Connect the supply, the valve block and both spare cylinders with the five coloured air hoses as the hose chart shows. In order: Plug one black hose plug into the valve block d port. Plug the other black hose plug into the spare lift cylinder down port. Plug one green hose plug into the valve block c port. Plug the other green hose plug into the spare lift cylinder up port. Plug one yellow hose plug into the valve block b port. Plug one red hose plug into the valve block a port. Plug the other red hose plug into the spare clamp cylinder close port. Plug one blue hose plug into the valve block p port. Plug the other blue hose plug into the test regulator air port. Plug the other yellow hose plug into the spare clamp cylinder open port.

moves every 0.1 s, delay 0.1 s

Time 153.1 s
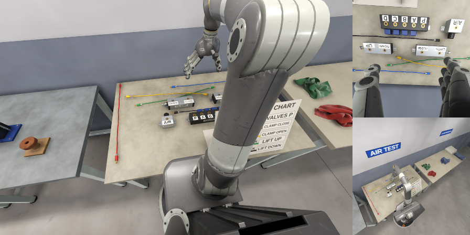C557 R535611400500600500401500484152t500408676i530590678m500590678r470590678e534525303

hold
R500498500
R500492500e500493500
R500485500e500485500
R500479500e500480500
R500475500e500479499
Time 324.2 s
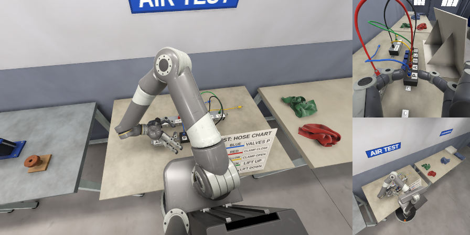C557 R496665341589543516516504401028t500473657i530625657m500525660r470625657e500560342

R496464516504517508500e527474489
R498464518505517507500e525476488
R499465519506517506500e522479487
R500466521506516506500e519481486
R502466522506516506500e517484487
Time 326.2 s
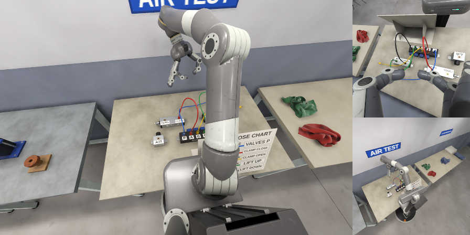C557 R522617398538580453408527470028t500473657i530625657m500525660r470625657e533550340

R529519527506517501500e523521517
R529522525507517501500
R527524522507517501500
R526527520507517502500
R524529519507517502500
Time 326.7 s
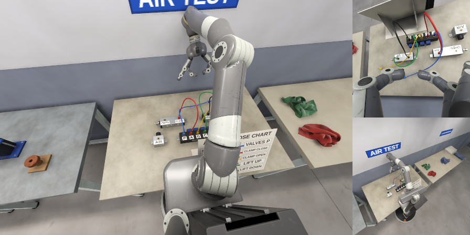C557 R537629412520586453404526506028t500473657i530625657m500525660r470625657e545562349

R523531517507517501500
R521533515508517501500
R519534513509517501500e531513499
R519534511509517500500e532512497
R518535510509517500500
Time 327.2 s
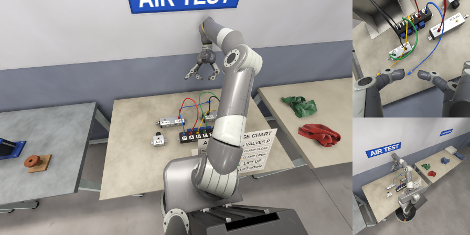C557 R549646420505592460411522540028t500473657i530625657m500525660r470625657e560570350

R515536509509516500500
R514536507509516500500
R513536506509517500500
R511536505509517499500
R510537504510516498500e525505489
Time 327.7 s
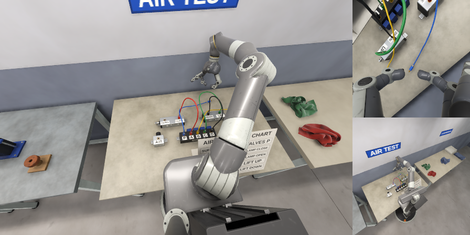C557 R557666425496597474429515569028t500473657i530625657m500525660r470625657e572575347

R508537503510516498500e525505489
R507537501510516498500e521504490
R506536501510516497500e516502491
R504536500509516496500e513504493
R502533500508513496500
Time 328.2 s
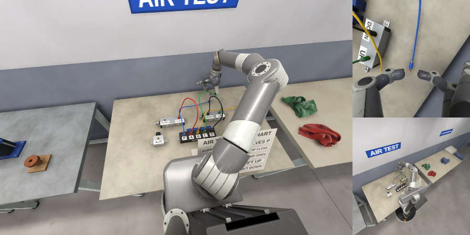C557 R563687427497600492455506589028t500473657i530625657m500525660r470625657e582578343

R502530499506510497500
R500522499504506499500
R499515499
R500508500501501499500
R500504500
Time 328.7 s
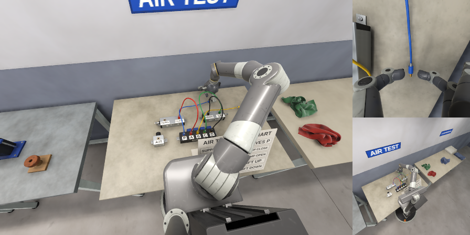C557 R564700427500600499468501595028t500473657i530625657m500525660r470625657e583581344

R499501500501500500500
hold
R500500499
hold
hold
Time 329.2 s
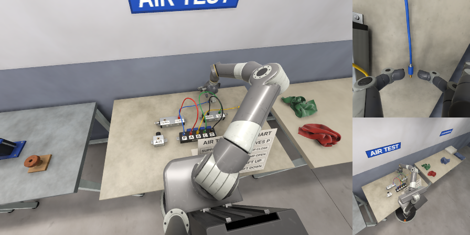C557 R564700426500600500468500595028t500473657i530625657m500525660r470625657e584581344

hold
R499505500500499500500
R499511500500498500500
R498516500500497500500
R498518500500497500500
R499516499500498500500
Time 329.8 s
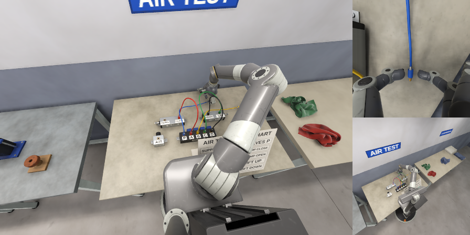C557 R563705426500600500465500594028t500473657i530625657m500525660r470625657e583584346

R500513500
R500509500
R500507500
hold
Rt500500501m500500501
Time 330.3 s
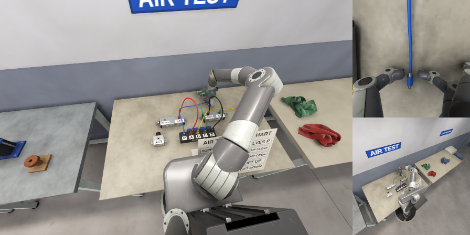C557 R563711427500600500464500593027t500473657i530625657m500524659r470625657e583587347

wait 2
Rt500505501m500496501
hold
Rm500496500
Rt500503500m500495500
Rt500503500
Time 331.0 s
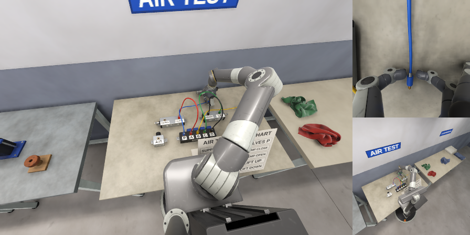C557 R563711427500600500464500593018t500478658i530625657m500520660r470625657e583587347

Rm500496500
Rt500503501m500496501
Rt500503501m500496501
Rt500503501m500496501
Rt500504500m500495500
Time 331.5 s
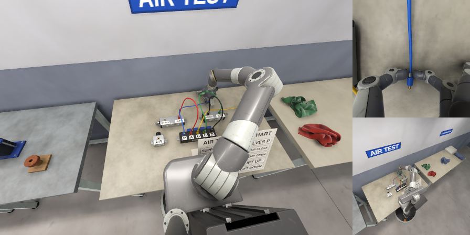C557 R563711427500600500464500593008t500482658i530625657m500513660r470625657e583587347

Rt500504500m500495500
Rt500499500m500499500
Rt500503498i500497503m500493496r500498502
Rt500508495i500493506m500486491r500494505
Rt500512493i500493506m500482488r500491508
Rt500512494i500492506m500481489r500492507
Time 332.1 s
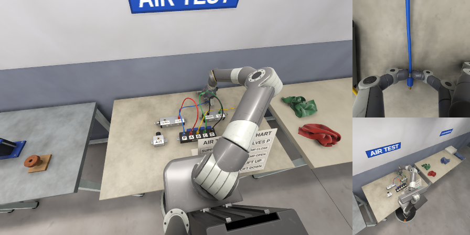C557 R563711427500600500464500593003t500484657i530621660m500510659r470622660e583587347

Ri500492506r500492506
Ri500492506r500491507
R501501498t500512494i500492506r500490507
R501499497i500492506m500481489
R501497497i500492505r500493505e501501500
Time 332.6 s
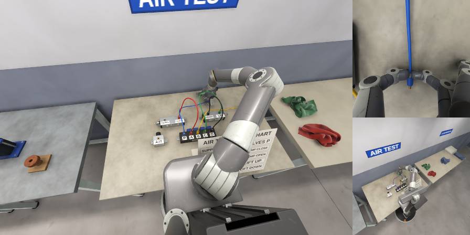C557 R563710427499600502464498593001t500484657i530615665m500509659r470614666e584586346

R500494498t500513493i500492505m500481488
R500490498i500492505m500480488
R500484499i500492505
R500480500i500492504
R500481500
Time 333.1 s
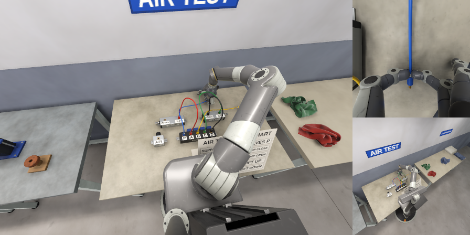C557 R563704426500600500464499593001t500485657i530603673m500509660r470605672e584582344

R500486500
R500492500i500496502
R500496500
hold
hold
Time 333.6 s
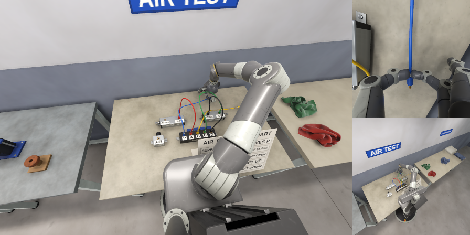C557 R563699426500600500464500593001t500485658i530596676m500509660r470605672e583580343

hold
hold
hold
hold
R496497500500498500500
R492494501500496500500
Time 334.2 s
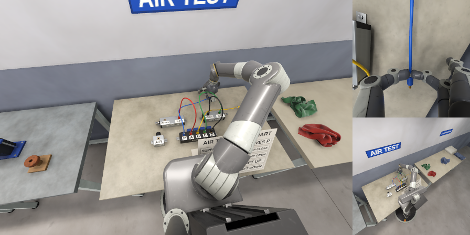C557 R563698426500600500463500593001t500485658i530595676m500509660r470605672e583580343

R487489501500494500500
R482483502500491500500
R475478503500488500500e491491501
R470475503500486500500e489490501
R466471503500484500500e485488503
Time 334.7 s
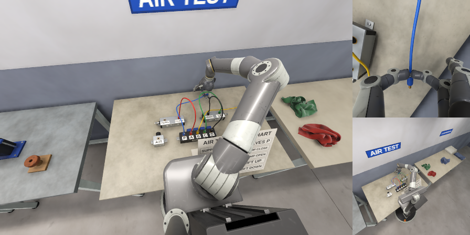C557 R551689428500600500446500584001t500485658i530595676m500509660r470605672e579575344

R464469503499483500500e484488503
R463471501499483500500
R464475498500482500500
R465478495500481500500
R465480493500481500500
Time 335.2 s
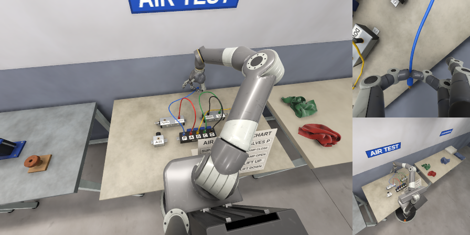C557 R531674427500600500421500561001t500485658i530595676m500509660r470605672e570568344

R466482492500482500500
R466483491500482500500e489493500
R466483491499482500500e490495500
R466482491499481500500
R466483491500481500500
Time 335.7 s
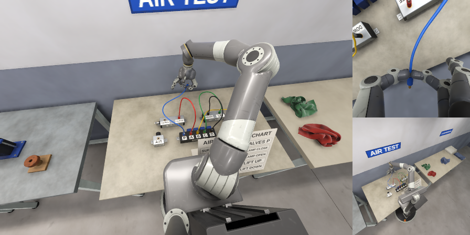C557 R512664423500600500404500529001t500485658i530595676m500509659r470605672e563563344

R466483490500482500500
R467483490500482500500
R467482489499482500500
R469479484498485500500e489494499
R472475478496489500500
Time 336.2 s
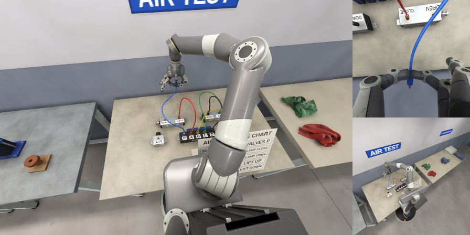C557 R494654416501600499400500496001t500485658i530595676m500509659r470605672e555558344

R481478472492489500500
R487484469488487499500
R491491468487487498500
R491494468487487497500
R491497466487486496500t500510494i500501499m500484491r500504498
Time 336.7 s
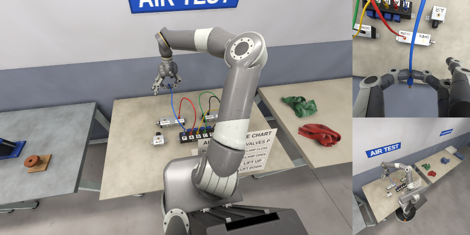C557 R486645399505598481404500472000t500485658i530595676m500509659r470605672e549555343

R492499466487486495500t500508496i500504498m500488494r500505496e483503506
R492501466487487494500t500506497i500508496m500492496r500506495e482504507
R492503466487487494500t500504498i500511494m500495497e480504506
R492506465488486493500i500512493m500495497r500502499e478504506
R492507465488486492500i500511493r500502499
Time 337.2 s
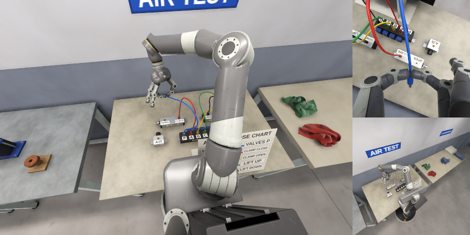C557 R482646380523590463415500447002t500484658i530605671m500510660r470611667e540556345

R492509466489487492500i500508495r500502498
R492511466489487491500i500505496m500493497r500503498
R492512467490486491500t500505497i500502498r500502498
R492514468491486491500t500506497i500501500m500492496r500500499
R493517468491487490500i500499501m500491496r500498501e470513507
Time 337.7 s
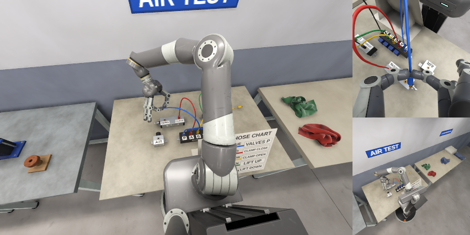C557 R479652361547576456432500427002t500484658i530614665m500510660r470613666e525559348

R493519469491487490500e468516507
R493521470492486489500t500507496i500497502m500490494r500498502e465518505
R493523471493486489500i500497502m500489494r500497502
R494526473494486489500t500508495i500497502r500496502
R495529476494486489500i500497502m500488493r500497502
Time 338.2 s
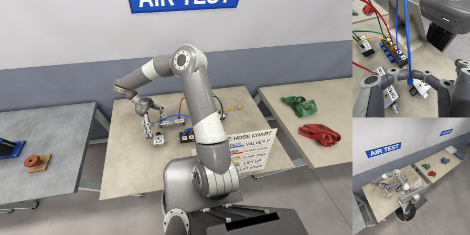C557 R475664345572557462453500412001t500484658i530610668m500509660r470610668e505569350

R495531480495487489500t500509495i500497502m500487493r500497502
R495532483496487489500e458532497
R497531488496488490500t500510495i500497502m500486492r500497502
R499529492497491492500t500510494i500496502m500485491r500497502
R500522496499495496500t500511494i500496502r500496502
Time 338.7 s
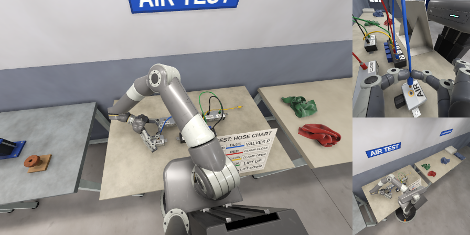C557 R474680337589538476474499403001t500485658i530606670m500509660r470606670e484586348

R500515499t500509495m500487493
R500508500t500508496i500501500m500489494r500499500
R500504500i500502499r500502499
hold
Rt500505497i500503498m500493496r500504498
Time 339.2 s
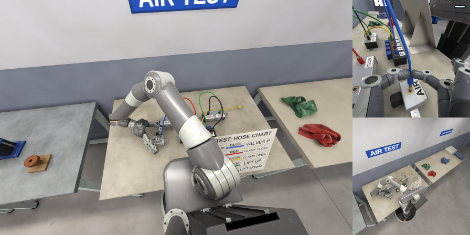C557 R474685337590537477476500403001t500485659i530605671m500509660r470605671e482589348

Rt500504498i500506496m500494497r500506496
Ri500507495r500507496
Ri500506496r500507496
hold
Ri500503498r500502498
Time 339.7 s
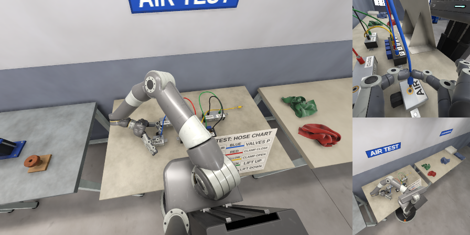C557 R474685337590538477476500403002t500485659i530613666m500510661r470614665e482589348

hold
R498502500
R496505501
R497506501
R498506501
R499504500
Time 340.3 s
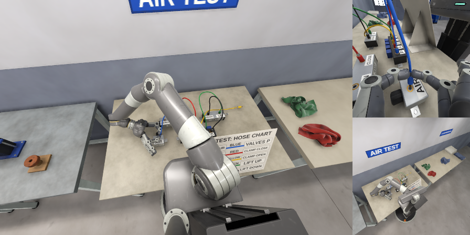C557 R473687337590537477475500403002t500485659i530615665m500510661r470615664e480591348

R499503500
R499503501
R499503501
R498502500500499500500
R496502500e498504500
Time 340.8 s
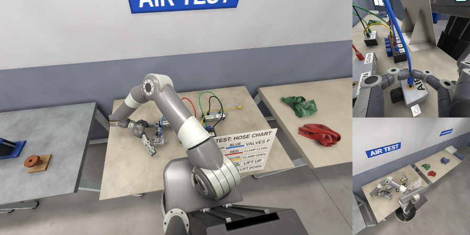C557 R472688337590538477475500403002t500484659i530615665m500510661r470615664e479593348

R494502501
R493502502500500500500
R492502502
R492502501
R494502501
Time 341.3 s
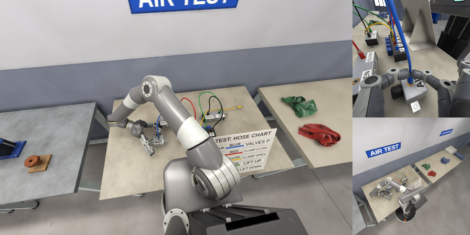C557 R469688338590537478476500403003t500484660i530615665m500510661r470615664e477594347

Rt500507496i500499501m500492496r500499501
Ri500498502m500491495r500498502
hold
Rt500508495i500497502m500489494r500497502
Ri500497502r500496502
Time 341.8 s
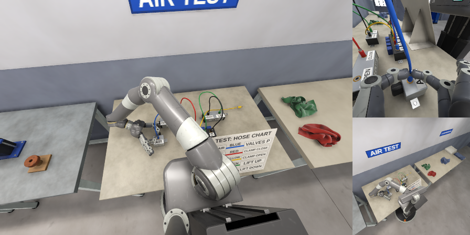C557 R468689338590537478476500403003t500484660i530613667m500510661r470613666e476594346

Rt500509494m500488493r500496502
R500501499i500498501m500487493
R501502497t500510494i500498501m500486492
R501504497t500511493r500500501
R500505499i500499501m500485491r500499501
R498506500i500499501
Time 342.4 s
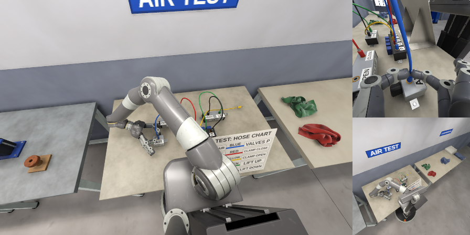C557 R468689337590537478476500403003t500483660i530609669m500510660r470610668e476595347

R497507501t500512492i500498501m500484490r500498501
R498508501t500513492i500497501m500483490r500498501
R498509501
R499511501t500514491i500498501m500482489r500498501
R499512501r500497502
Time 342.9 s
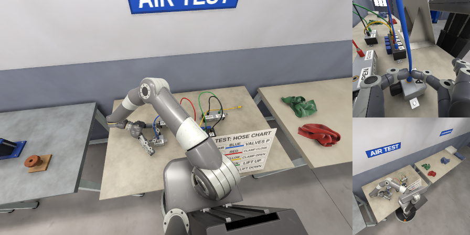C557 R467690337590537477475501403003t500483660i530606670m500509660r470607670e475596347

R499513501t500515490i500498502m500481489
R499512501
Ri500497502m500480488r500497501
Rt500516489r500497501
Rt500517489i500497501m500479487r500497501
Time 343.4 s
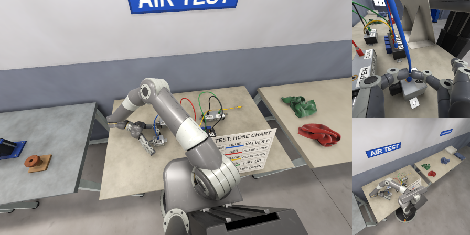C557 R467691337590538477475501403003t500483660i530603672m500509659r470603672e475596347

hold
Rt500518488i500497501m500478486r500498501
R499506502
R499502502i500497502m500476485r500497502
R499500502t500519487m500476484r500497502
R499498502
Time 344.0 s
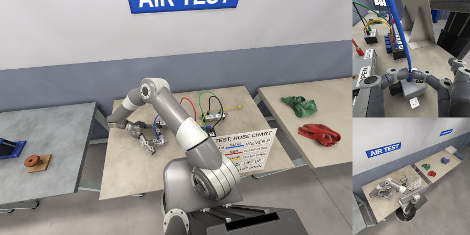C557 R468691337590537478476500403003t500483660i530599674m500509660r470599674e476596346

R499498501i500497501m500475483r500497501
hold
hold
R499498500
hold
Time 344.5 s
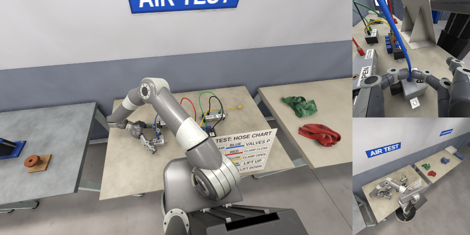C557 R468691337590537478476500403002t500483660i530595676m500509660r470595676e476595346

Rt500519486m500474482
R499499500t500513491i500507497m500483488r500507497
Rt500501495i500517491m500501496r500516491
Rt500491499i500525485m500513500r500522487
Rt500489499i500519487m500516500
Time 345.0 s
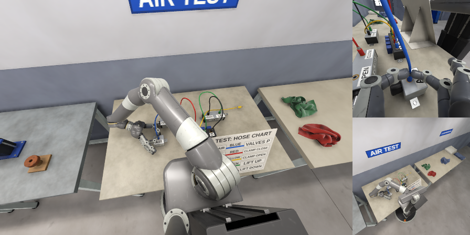C557 R468691338590537478476500403004t500483659i530606671m500510659r470605671e476595346

Rt500489500i500513489m500515502r500512491
Rt500495499m500507501r500509493
R498499500500498500500t500499499i500506494m500501500
R494496501500496500500
R488492502500494500500r500501499e489496490
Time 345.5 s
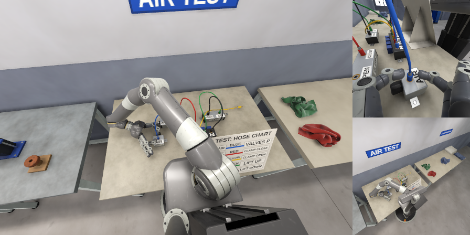C557 R467690338590537479478500402028t500473658i530618662m500525660r470624657e474595344

R484489503500491500500e485493485
R480483504500487500500e479488478
R477475504501486500500e478480472
R476465506501491502500e482470469
R480458509501498504500
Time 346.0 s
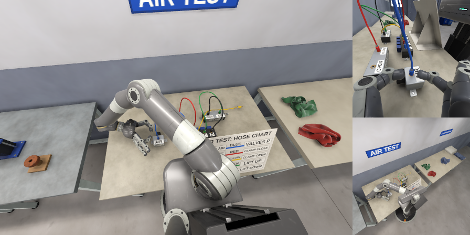C557 R457680340592538498497500400027t500474658i530619662m500524660r470624657e465585332

R486456511501505507500
R493457512502510510500
R499458513503513512500
R503458513503514512500e535468509
R508458513503514511500e537469507
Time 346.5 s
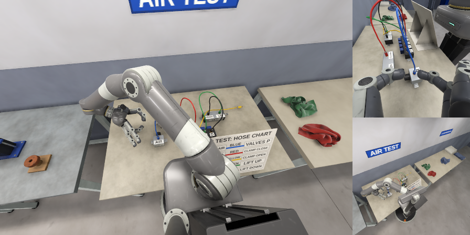C557 R451656346583554487482502402027t500474658i530619662m500524660r470624657e477566332

R513459513504515510500e538469503
R518460513505515509500e540469500
R523462514505515509500
R528465514504515509500
R532468515505515508500
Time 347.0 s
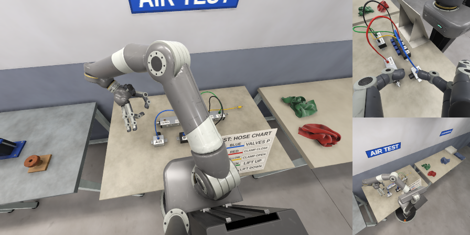C557 R460635353565571471455505411027t500474658i530619662m500524660r470624657e500548331

R535471515506515507500
R538475514505515506500
R541479514505516505500
R544483515506516505500
R545487514506515505500
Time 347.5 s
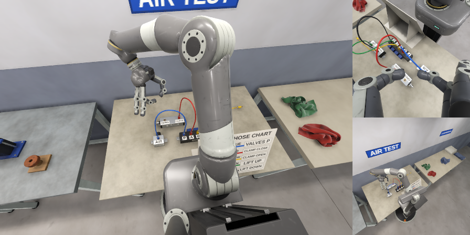C557 R480621361545582463431506428027t500474658i530619662m500524660r470624657e521535321

R546489514506515504500
R547493514506516503500
R547497514505516503500
R547499514505516502500
R548501514506516502500e519495489
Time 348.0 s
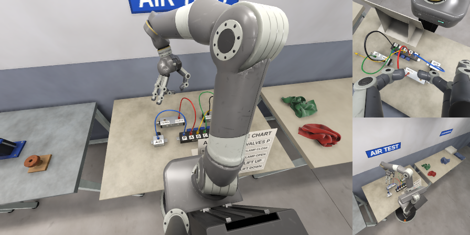C557 R506617369527588462412507453027t500474658i530619662m500524660r470624657e533529311

R548504513506516502500
R548507513505516501500
R546509513505516500500
R545511514505516500500
R546513513505516501500
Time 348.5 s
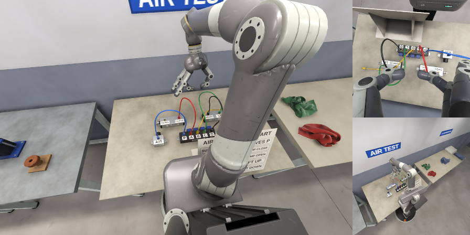C557 R531621376513593465402508483027t500474658i530619662m500524660r470624657e541528308

R546515513505517501500
R545516513504517500500
R543517513504516499500
R542519513504516499500
R542521513505516499500
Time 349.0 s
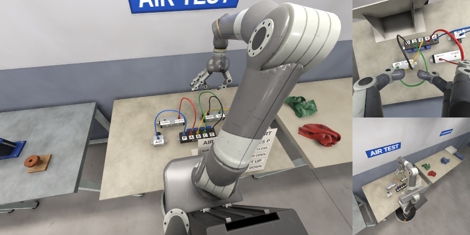C557 R556630384502595469402507516027t500474658i530619662m500524660r470624657e550532313

R542523513505517499500
R540523512504517499500
R539524513504516499500
R538526513504516499500
R538527513504517499500
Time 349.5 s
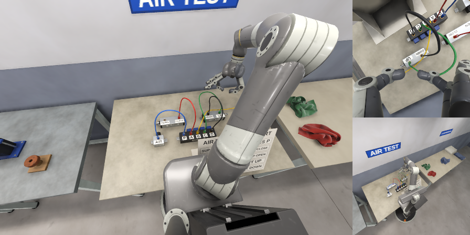C557 R578643391495597476412507547027t500474658i530619662m500524660r470624657e561539320

R536528513505517498500
R535529513505517498500
R533530514504516498500e521519511
R533532514504516497500
R531533513504517497500
